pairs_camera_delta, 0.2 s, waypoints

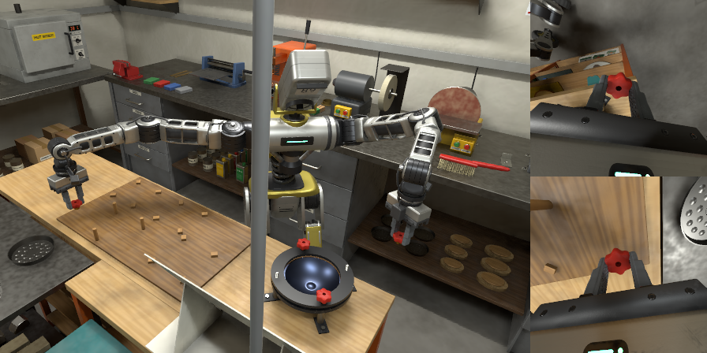R -654 91 1312, -2 86 51, -58 40 -71, 33. L 378 168 1065, -2 86 51, 47 45 -75, 33. Base. Camera 823, 3 -86 -51

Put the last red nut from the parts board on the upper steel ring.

R: position x=+11 y=-37 z=-28 rotation rx=+0.0 ry=-2.0 rz=-1.2 grip=-10 | L: position x=-54 y=+7 z=-19 rotation rx=+0.0 ry=-0.2 rz=-0.1 grip=-10 | base forward=+0 left=+0 turn_left=+0.0
